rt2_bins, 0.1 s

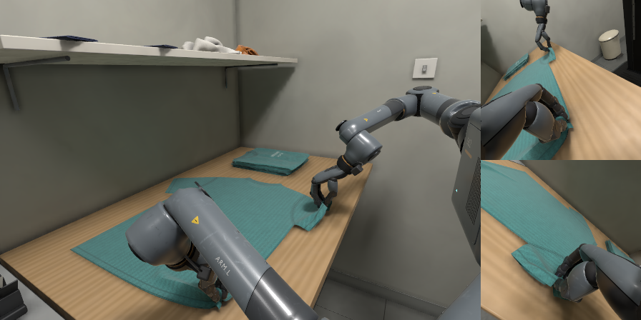R 434 -180 845, -1 0 -100, 100 -4 -1, 0, tips 17 42 121, 24 57 124, 6 56 124, -13 51 121. L 540 278 831, -3 0 -100, 5 100 0, 0, tips 16 -42 121, 24 -56 124, 6 -57 124, -13 -51 121. Base. Camera 279 623 1251, 47 -83 -31, -87 -49 -3

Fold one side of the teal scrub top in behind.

0 132 128 137 129 129 128 255 128 128 128 128 128 128 128 128 128 128 128 128 130 128 133 128 131 128 255 128 128 128 128 128 128 128 128 128 128 128 128 128 128 128
